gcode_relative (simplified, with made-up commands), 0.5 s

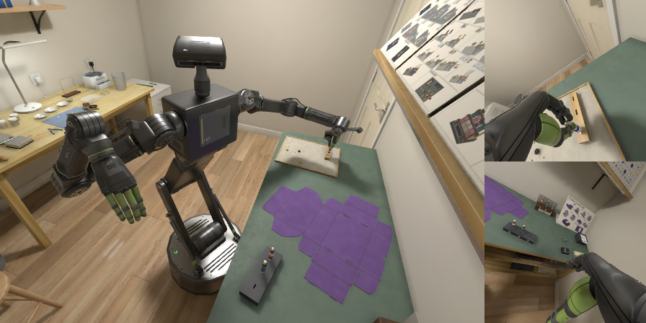R 256 -440 342, 0 0 -100, 100 0 0, 96, tips 15 -12 123, 21 106 124, 4 106 125, -13 107 122, -28 104 102. L 363 676 99, 0 1 -100, 56 -83 -1, 6, tips 15 -37 124, 24 -57 125, 6 -58 125, -10 -40 60, -21 -40 55. Base. Camera 765 -572 835, -53 60 -60, 72 69 6

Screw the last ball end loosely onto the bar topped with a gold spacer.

T1 G91 G1 X-1.3 Y0.2 Z0.4
T2 G91 G1 X0.9 Y-1.5 Z-0.5 A0.0 B0.9 C-58.1 S0.0
T2 M100 (thumb) -0.7 6.2 2.5
T2 M100 (index) 0.4 -3.1 1.0
T2 M100 (middle) -0.1 -2.1 1.0
T2 M100 (ring) 0.0 0.0 -1.0
T2 M100 (little) -0.3 -1.4 -2.7
